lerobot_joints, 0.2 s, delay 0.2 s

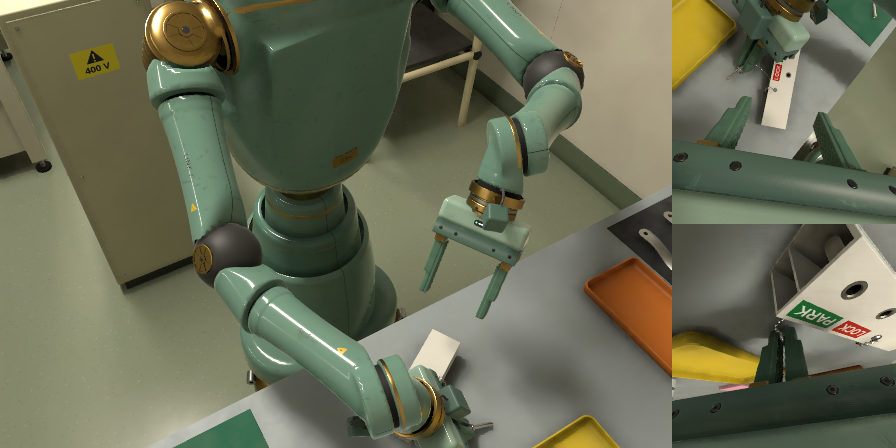R joints 62 19 -31 54 -143 95 91, 659 -179 859, 19 55 -82, -94 33 0, 5. L joints 81 5 -66 81 -138 87 -24, 550 -115 992, 21 -53 -82, -92 -39 1, 70. Torso joints 293. Camera 827 -512 1645, -54 39 -75, 59 81 0
{"right_j1.pos": 62.3, "right_j2.pos": 19.4, "right_j3.pos": -30.6, "right_j4.pos": 53.7, "right_j5.pos": -142.6, "right_j6.pos": 95.4, "right_j7.pos": 91.1, "right_grip.pos": 4, "left_j1.pos": 80.9, "left_j2.pos": 5.4, "left_j3.pos": -66.0, "left_j4.pos": 81.3, "left_j5.pos": -137.8, "left_j6.pos": 86.6, "left_j7.pos": -23.8, "left_grip.pos": 64, "t1.pos": 292.6}

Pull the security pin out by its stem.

{"right_j1.pos": 62.6, "right_j2.pos": 18.9, "right_j3.pos": -30.6, "right_j4.pos": 52.1, "right_j5.pos": -142.3, "right_j6.pos": 95.1, "right_j7.pos": 90.4, "right_grip.pos": 16, "left_j1.pos": 80.9, "left_j2.pos": 5.4, "left_j3.pos": -66.0, "left_j4.pos": 81.2, "left_j5.pos": -137.8, "left_j6.pos": 86.6, "left_j7.pos": -23.9, "left_grip.pos": 64, "t1.pos": 292.6}
